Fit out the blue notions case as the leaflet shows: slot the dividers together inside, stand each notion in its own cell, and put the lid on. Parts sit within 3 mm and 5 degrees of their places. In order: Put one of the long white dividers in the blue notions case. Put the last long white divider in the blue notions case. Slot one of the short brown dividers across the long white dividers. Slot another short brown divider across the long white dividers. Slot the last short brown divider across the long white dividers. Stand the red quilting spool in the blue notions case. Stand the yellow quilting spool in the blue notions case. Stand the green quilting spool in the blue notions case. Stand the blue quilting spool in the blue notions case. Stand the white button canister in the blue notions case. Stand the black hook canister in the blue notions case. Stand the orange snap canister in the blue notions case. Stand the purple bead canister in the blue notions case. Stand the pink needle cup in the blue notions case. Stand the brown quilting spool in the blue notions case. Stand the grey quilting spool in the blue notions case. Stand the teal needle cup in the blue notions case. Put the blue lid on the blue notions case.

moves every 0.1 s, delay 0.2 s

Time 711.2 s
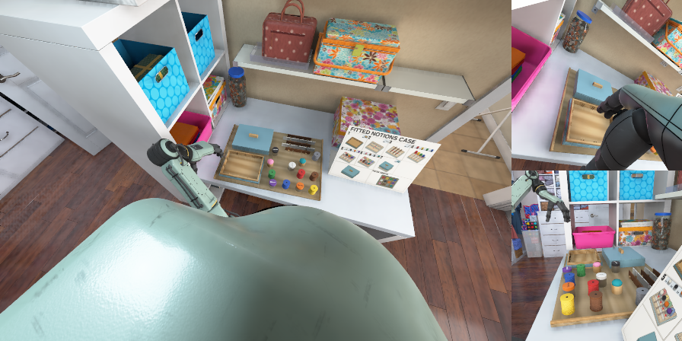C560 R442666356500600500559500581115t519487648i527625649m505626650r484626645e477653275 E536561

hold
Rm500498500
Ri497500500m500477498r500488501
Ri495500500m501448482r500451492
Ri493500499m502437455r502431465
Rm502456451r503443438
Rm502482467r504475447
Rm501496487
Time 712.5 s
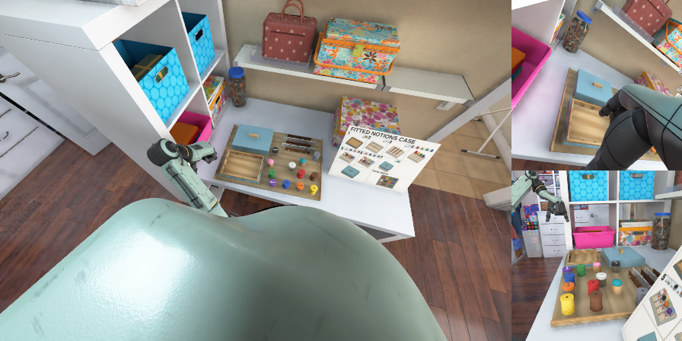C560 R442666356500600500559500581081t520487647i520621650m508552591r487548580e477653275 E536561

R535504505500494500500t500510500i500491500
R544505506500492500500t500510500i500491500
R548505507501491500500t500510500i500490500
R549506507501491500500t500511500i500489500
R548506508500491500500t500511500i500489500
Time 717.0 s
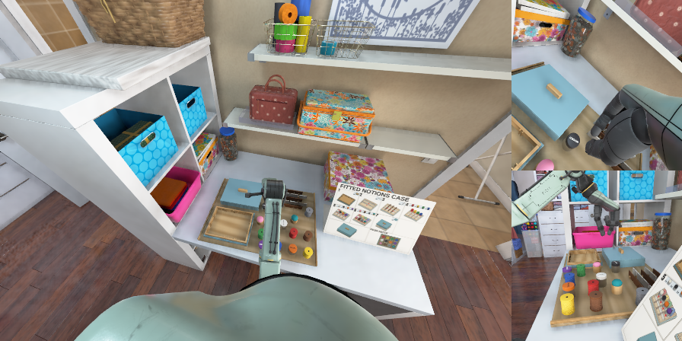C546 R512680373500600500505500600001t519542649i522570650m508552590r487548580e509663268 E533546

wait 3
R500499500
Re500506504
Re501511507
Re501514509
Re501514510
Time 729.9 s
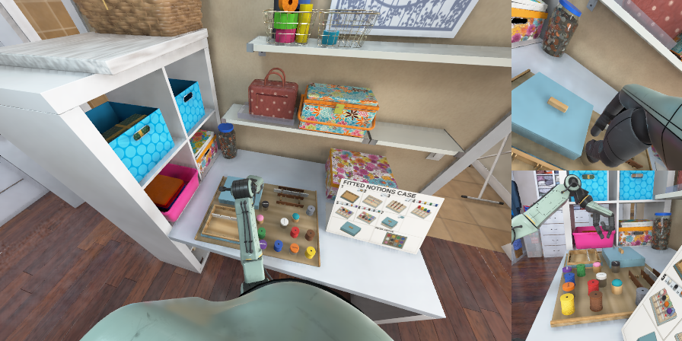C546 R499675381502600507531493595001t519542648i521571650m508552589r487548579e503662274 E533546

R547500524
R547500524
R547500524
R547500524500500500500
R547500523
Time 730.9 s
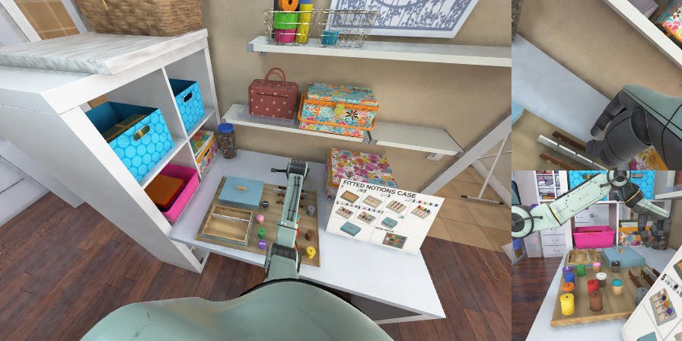C546 R549676406502600506530494595001t519542648i521571651m508552589r487548579e521650295 E533546

R499534500
R498534500
R498529500
R499521500
R499511499
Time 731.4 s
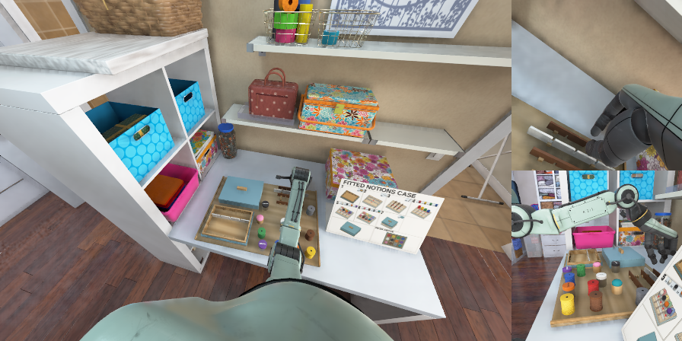C546 R554694409502600506530493595001t519542648i521571651m508552589r487548579e523651294 E533546

hold
R500500500
hold
R500502500
R500509500500499500500
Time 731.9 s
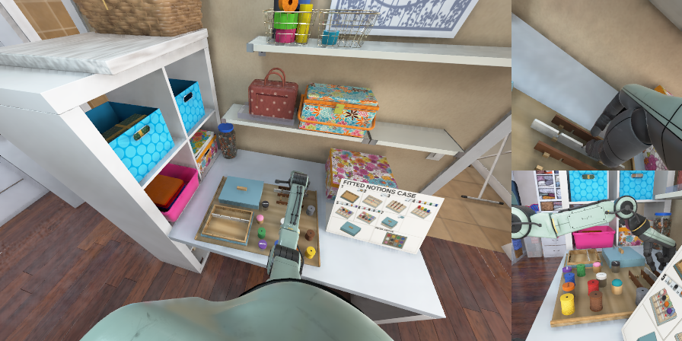C546 R554698409502600507530493595001t519542648i521571651m508552589r487548579e523651293 E533546

R500515500
R501517500
R500516500
R500513500
R500509500t500501500i500497500
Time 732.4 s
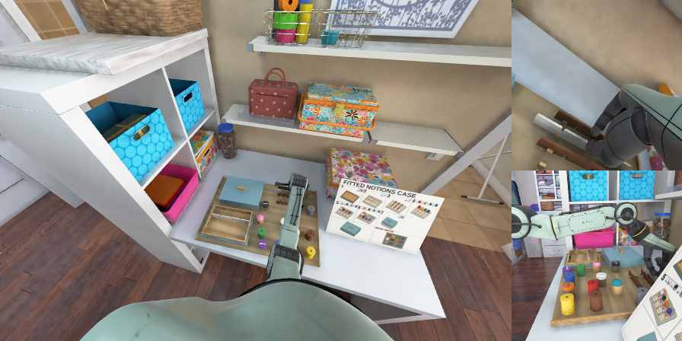C546 R554705409502600507529493595001t519542648i521571651m508552589r487548579e523651293 E533546

R500506500t500504500i500494500
R500503500i501494500
Rt500504500i501494499
Rt500504500
Rt501502499i501496499m500500499r500500499
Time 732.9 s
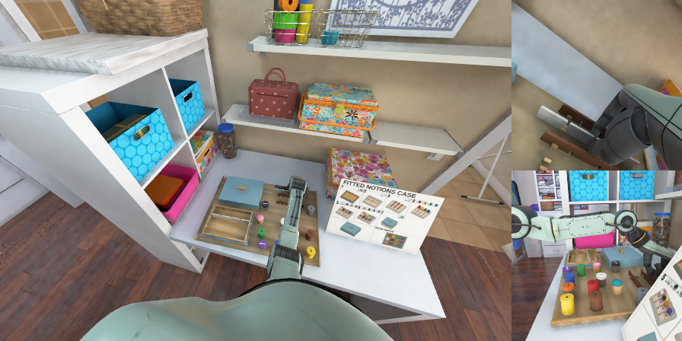C546 R554708409502600507529493595000t519545649i522565651m508552589r487548579e523651293 E533546

Rm500500497r500501497
hold
Rt500503499i500497499m500500497r500501497
hold
hold
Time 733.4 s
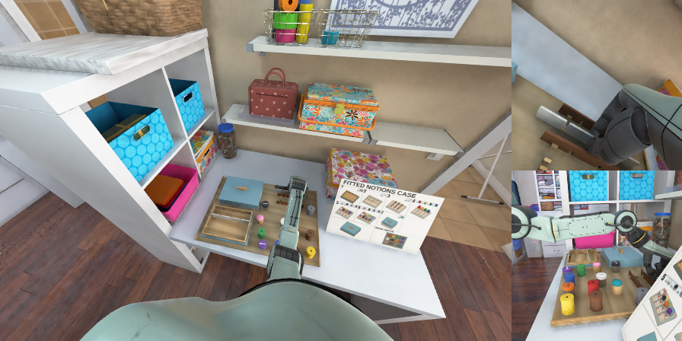C546 R554709409502600507529493595000t520544648i523564651m508552586r487549576e523652293 E533546

R500492500
R500483500m500500498r500500499
R498477498
R494474496
R485475491
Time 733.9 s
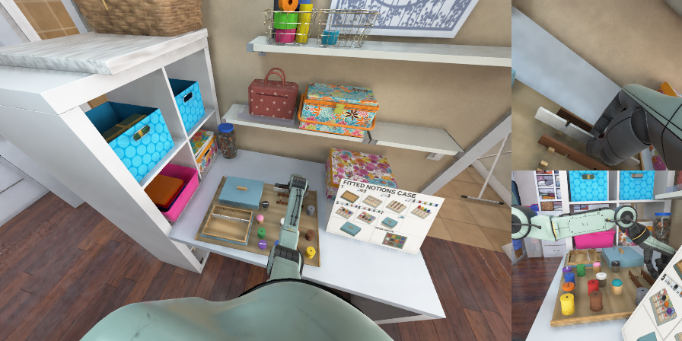C546 R553702409502600507529492595000t519544648i522564650m508552584r487550574e522652292 E533546

R476478486499500500500
R468485480
R463491477
R459496475499500499500
R458499474
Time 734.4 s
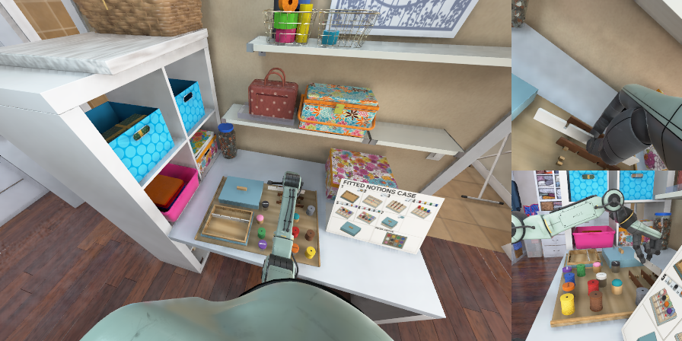C546 R541692401502600507529492595000t519544648i522564650m508552583r487549574e518656287 E533546

R457501473499501500500
R456501472
R456500472499500500500
R456500472
R456501473499500500500
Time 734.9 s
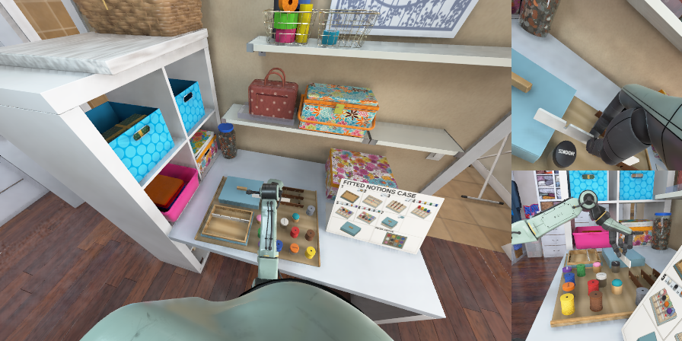C546 R516691385504600507530492595000t519544648i522564650m508552583r487549574e507663269 E533546

R456501473
R456501473499500500500
R456501472499500499500
R456501472
R456501473499500500500
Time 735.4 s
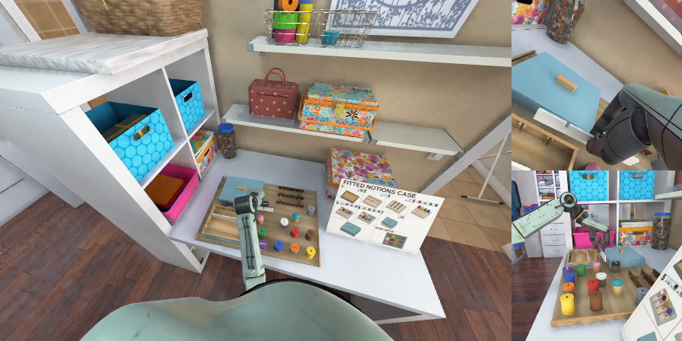C546 R492691369505600507531492595000t519544648i522564650m508552583r487549574e502666257 E533546

R457502474
R459502476499500500500
R464503477
R469504480499500500500
R477507486
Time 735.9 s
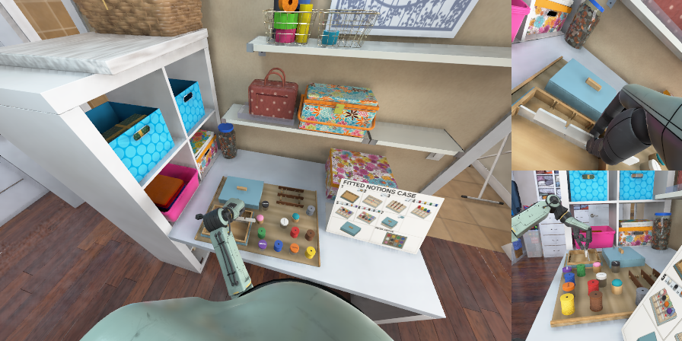C546 R469692355506600506531492595000t519544648i522564650m508552583r487549574e500667251 E533546

R486509492
R494507496
hold
R500500500499500500500
hold
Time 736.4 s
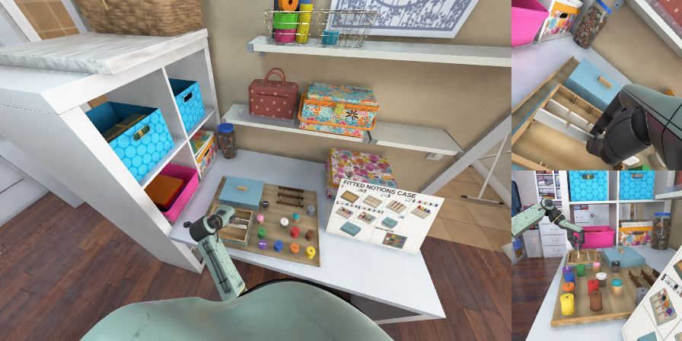C546 R462695351506600506531492595000t519544648i522564650m508552583r487549574e500667250 E533546

hold
R501504500502501500500
R501507500504502499500
R500507500
R500506500
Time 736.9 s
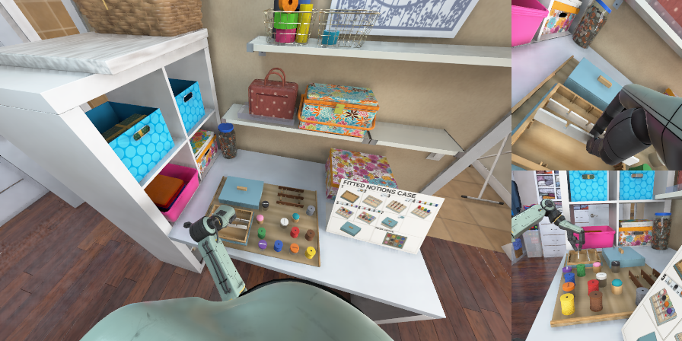C546 R463697351507599508533490594000t519544648i522564650m508552583r487549574e500667249 E533546

R500504501
R500502502
R499501501
R498502500
R499503499501501502500
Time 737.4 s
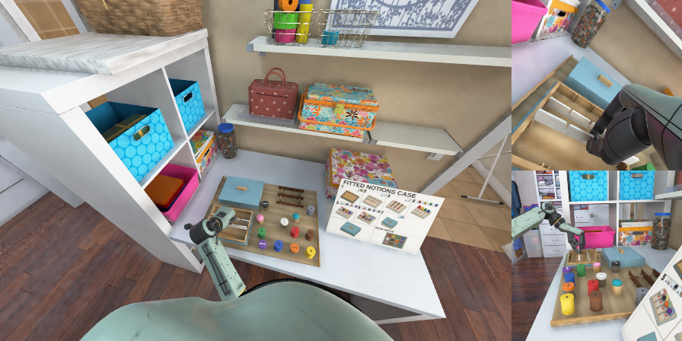C546 R463699352508599508533490594000t519544648i522564650m508552583r487549574e500667249 E533546

R501504499501500503500
R501503499500500502500t502503499
R500502498500500501500
R501502499500500501500
R502502501500500502500
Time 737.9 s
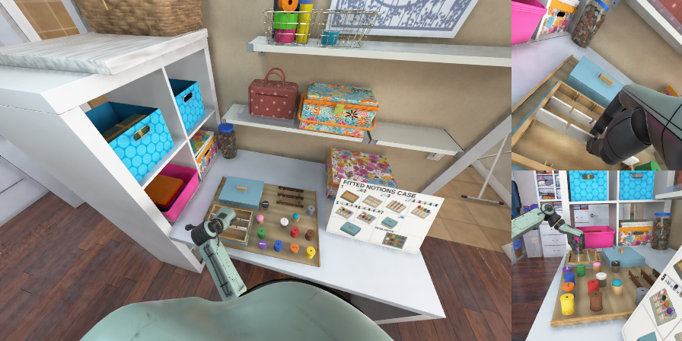C546 R462700351505599509534490594000t519545648i522564650m508552583r487549574e501667248 E533546

R501501501
hold
R500500500
hold
Rt502505499i501496499m500500501
R500502499501500499500t502513496i502488496m500501500
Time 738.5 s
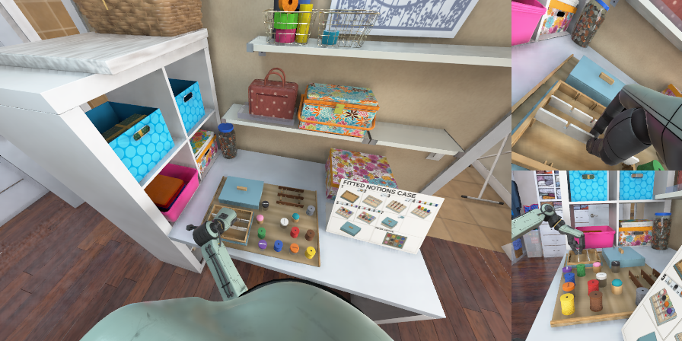C546 R463701351503600509534491594000t520545648i522564650m508552583r487549574e502667247 E533546

R499505498502500498500t503521492i504479491m500501498r500500498
R499507498t503524490i504476489m500500496r500501497
R500508499m500500496r500501497
R500508500m500500496r500501497
R499508500t503517494i503482493m500500498
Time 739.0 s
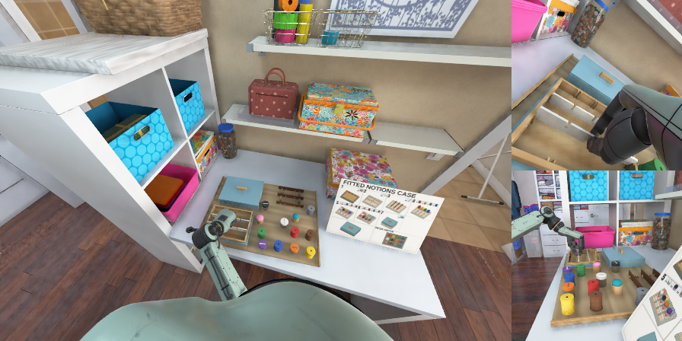C546 R463704351505599511534488593000t520547647i523563650m508553580r487550571e503667246 E533546

R499506499t501506498i500494498m500500501r500500501
R499504500t499500500i498500500m500500502
Rt499499500i496500499m500500502
Rt500499500i499500499
Rt501499500i500500499
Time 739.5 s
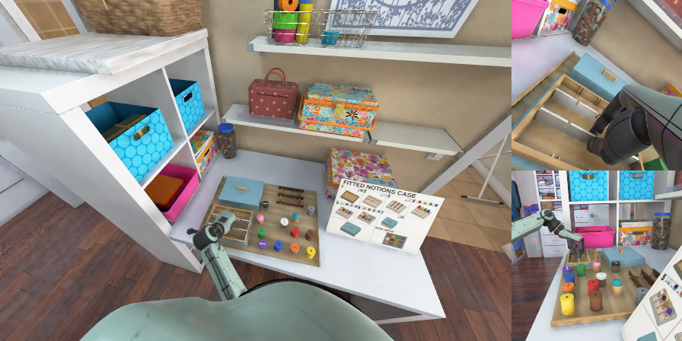C546 R463706351505599511534488593000t519546648i523565651m508553580r486551571e503667246 E533546

R501500500t501497500i500502500
Rt501494500i499507500m500500503r500499503
Rt500494501i498508500m500499506r500498505
Rt500497501i499505500m500500503r500499506
R500498500t500500501i500501500m500500503r500499504
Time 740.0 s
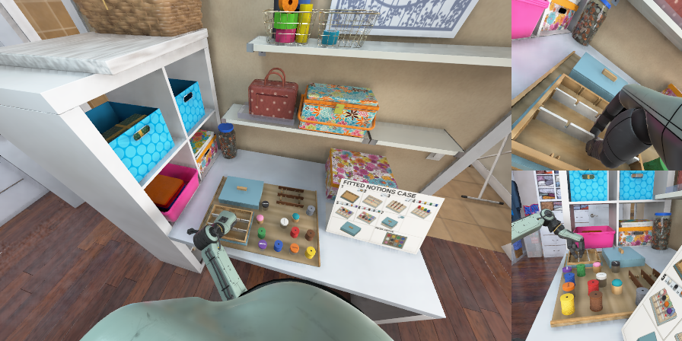C546 R463706351505599511534488593002t520541648i522569650m508553582r487550573e503667246 E533546

R500491500t500502500m500500503r500500503
R500483500m500500503
R500474500m500500503r500500501
R500468500
R500467500
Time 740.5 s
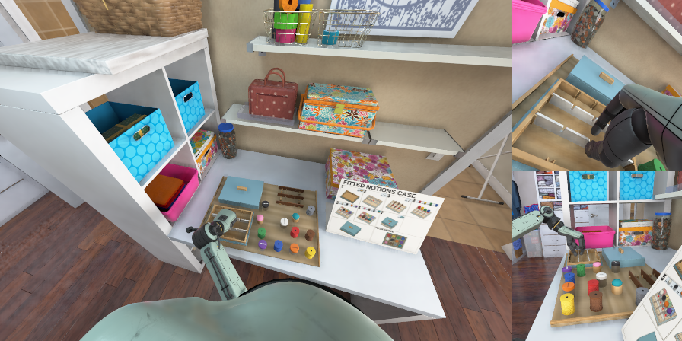C546 R463701351504599511534488593003t519540649i522572650m508552588r487549579e503667246 E533546

R500467500
R501466501
R504467502
R518474508
R533483516499500500500
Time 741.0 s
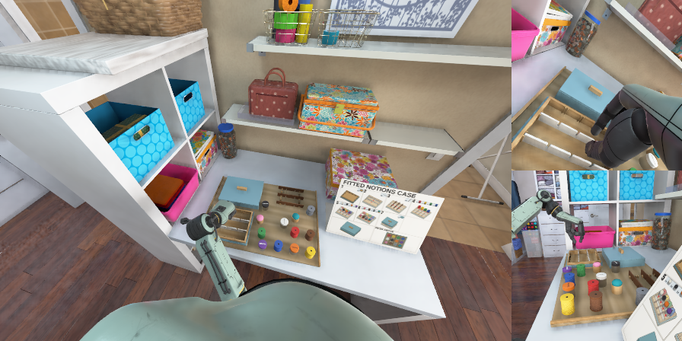C546 R463682351504599511534488593003t519540649i522572650m508552589r487549580e499667251 E533546

R543491520499499500500
R548498522499499500500
R549500522
R549500522500500500500
R549500523500499500500
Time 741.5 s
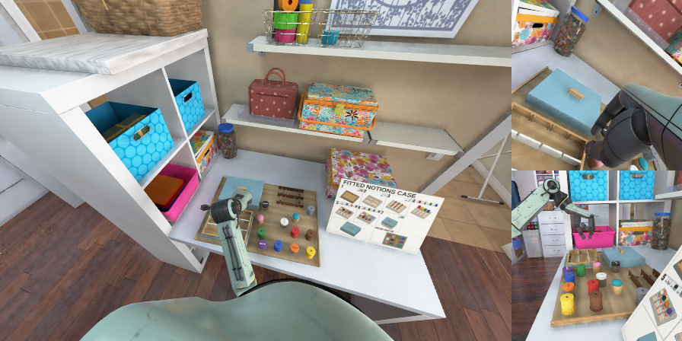C546 R486676362503600509533490594003t519540649i522572650m508552589r487549580e501666257 E533546

R550500523
R550500522500500500500
R549500523
R548500523500500499500
R549500523500499499500
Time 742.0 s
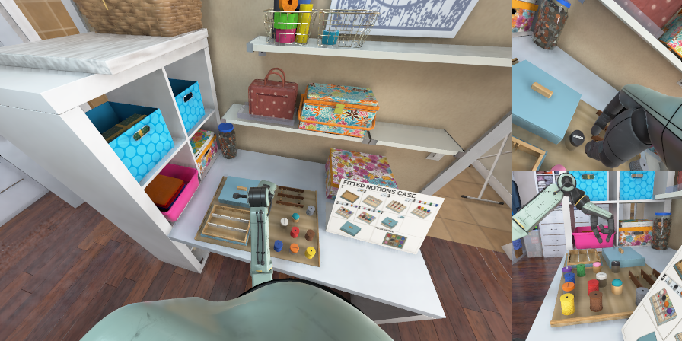C546 R514676374502600508531492595003t519540649i522572650m508552589r487549580e507664266 E533546

R549500522500499500500
R548501522
R544508520500500500500
R536516517
R521525510
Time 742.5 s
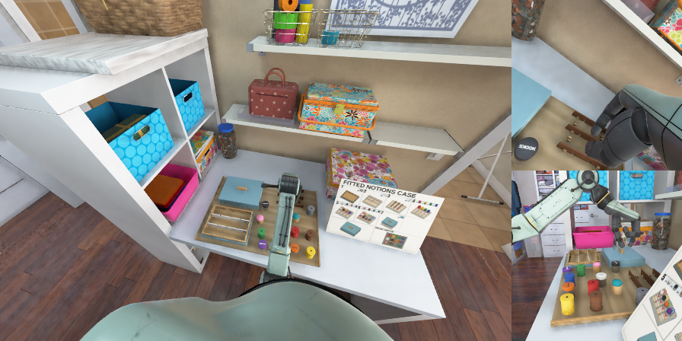C546 R540677386502600506530493595003t519540649i522572650m508552589r487549580e516660278 E533546

R507531503
R499534500
R498533500
R498529500
R499523499
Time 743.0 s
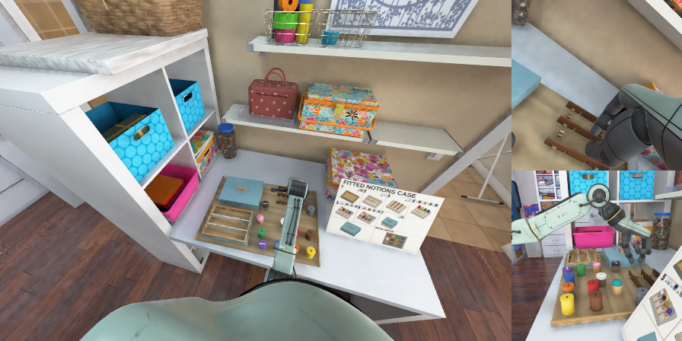C546 R546693389502600506530493595003t519540649i522572650m508552589r487549580e517660276 E533546

R499512500
hold
hold
hold
R500509500
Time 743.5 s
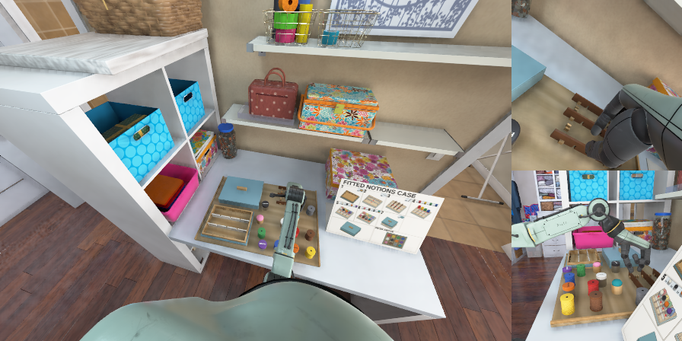C546 R546699389502600507530493595003t519540649i522572650m508552589r487549580e516661274 E533546

R500516499
R500518499
R500516500500499500500
R500513500
R500509500500500500500t500502500i500499500
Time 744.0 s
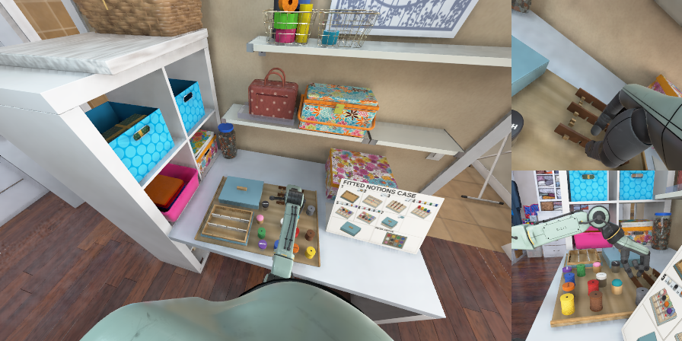C546 R546706389502600507530493595003t519540649i522572650m508552589r487549580e516661273 E533546

R500505500t500505500i500496500
R500503500t500505500i500496500
Rt500505500i500495500
Rt500505500i501495500
Rt500501500i501495500
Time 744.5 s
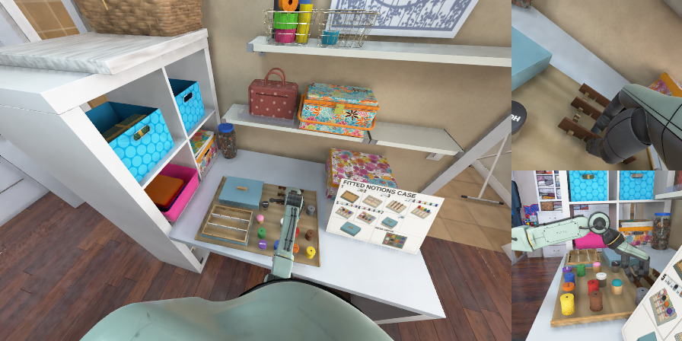C546 R546710389502600506529493595000t520545649i522568650m508552589r487549580e516662273 E533546

Rt500502499i500498499
Rt500504498i500497498m500500498r500500498
Rt500506499i500497499m500500496r500500497
Rr500500496
Ri501496499m500500497
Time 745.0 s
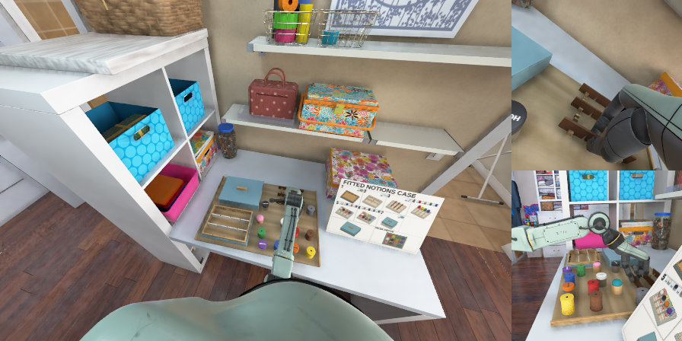C546 R546710389502600506529493595000t519546649i522566650m508553587r487549578e516662273 E533546

R500499500
R500492500
R499483500
R496476499500498500500
R490473497500495500500
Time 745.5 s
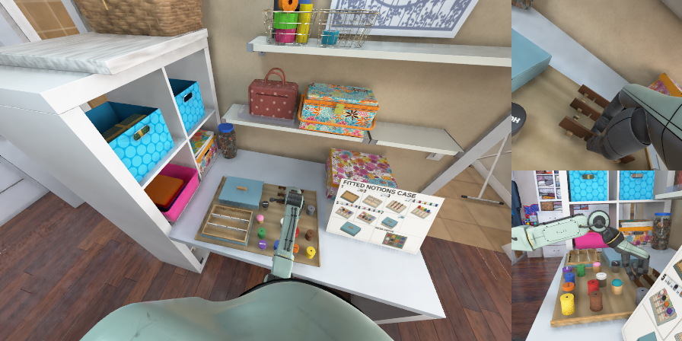C546 R546706389502600507529493595000t519547649i522566651m508553584r487549575e516661273 E533546

R481476494500491500500
R473482490500488500500
R468488489500485499500
R465493488500483499500
R463497488500483500500
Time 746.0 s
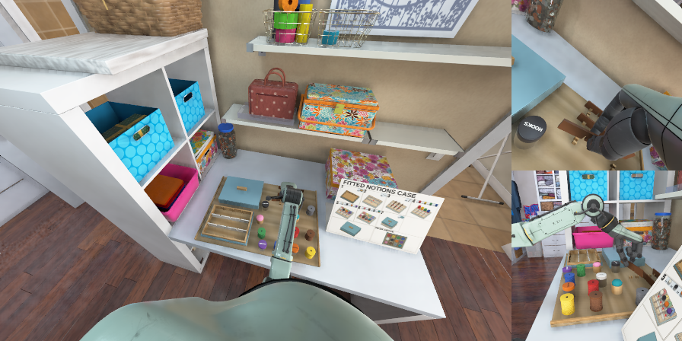C546 R534694385502600508511492599000t519547649i522566650m508553584r487549575e514663270 E533546

R462499487500482500500
R460500487500481500500t501504499m500500499r500501499
R460500486500481500500
R460501486500481500500
R460501487500481500500
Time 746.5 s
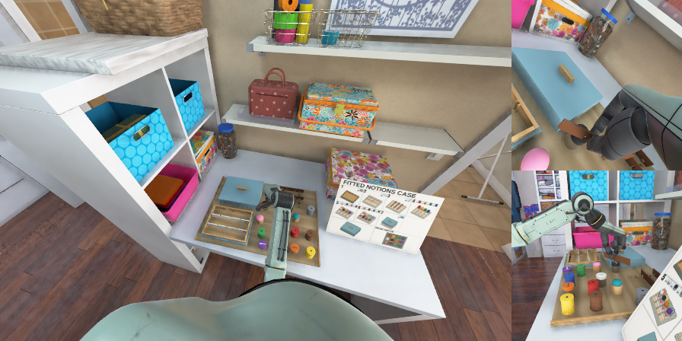C546 R513693378501600509476491597000t519547649i522566650m508553584r487549574e510665264 E533546

R460501487500481500500
R460501486499481500500
R460500486499481500500
R460500487500481500500
R459500487500481500500
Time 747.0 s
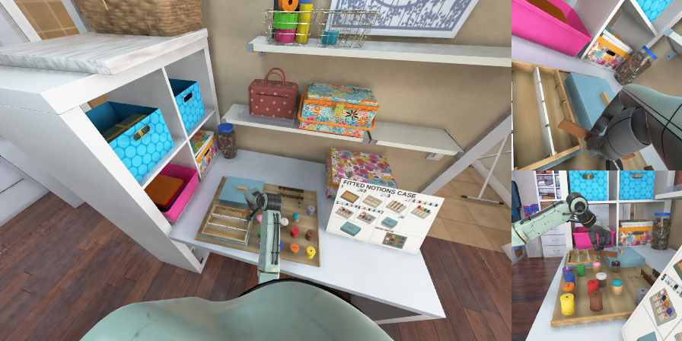C546 R491693370500600509443492582000t519547649i522566650m508553583r487550574e508665262 E533546

R460501487500481500500
R460501487500481500500
R461500487500482500500
R463500488500483501500
R465502488500484500500
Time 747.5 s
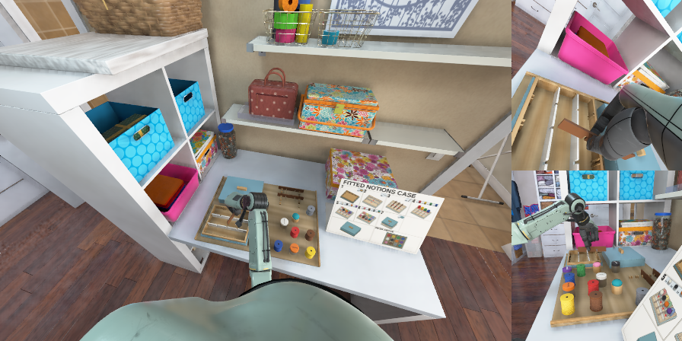C546 R470693364498600509420493560000t519547649i522566650m508553583r487550574e505665263 E533546

R468503490500485500500
R472504491500486500500
R480507493500490501500
R488508496500494501500
R495506498
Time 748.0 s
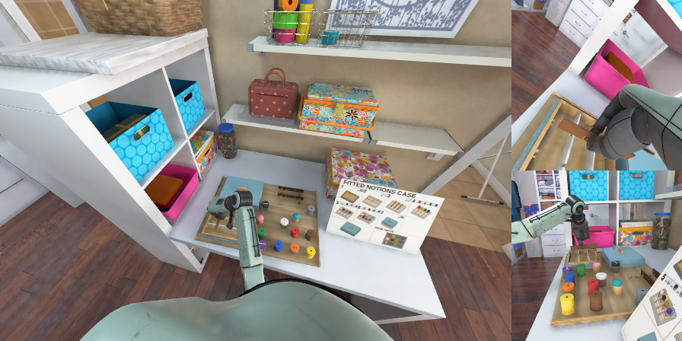C546 R452695357496599509406493533000t519547649i522566650m508553583r487550574e501664266 E533546

hold
hold
R500500500
hold
R499503499502504499500
R498506498504507497500
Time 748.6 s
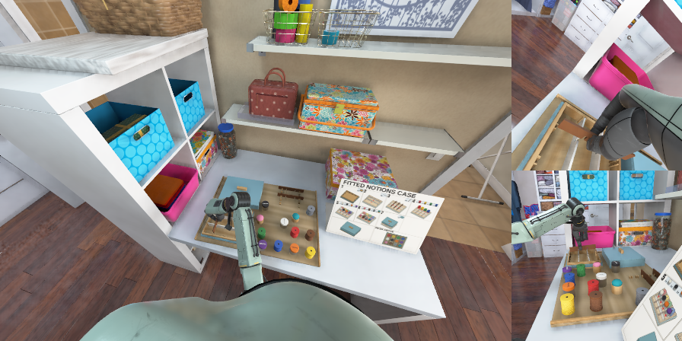C546 R451697357495599509405493531000t519547649i522566650m508553583r487550574e501664266 E533546

R498506498504505498500
R499504499
R499503500
R498502500
R499502499
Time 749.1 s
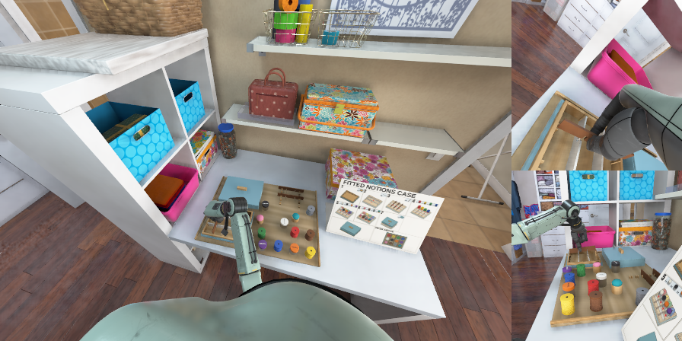C546 R450700357499599514407494537000t519547649i522566650m508553583r487550574e501665261 E533546

R500503499
R501503499498500500500
R501502500497500500500
R501501500498500501500
R501501500
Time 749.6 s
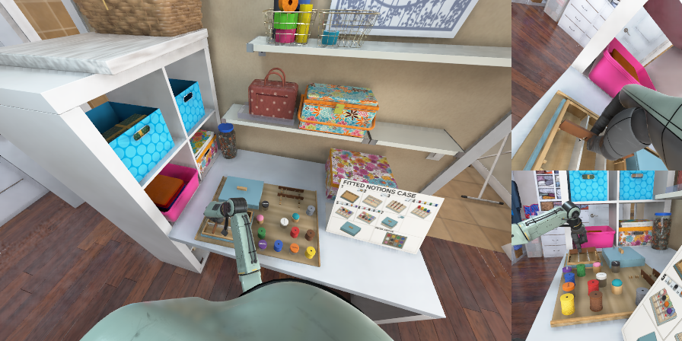C546 R450701356499599511407494537000t519547649i522566650m508553583r487550574e501665262 E533546

R501502501498500500500
R500502501
R499502501499500500500
hold
hold
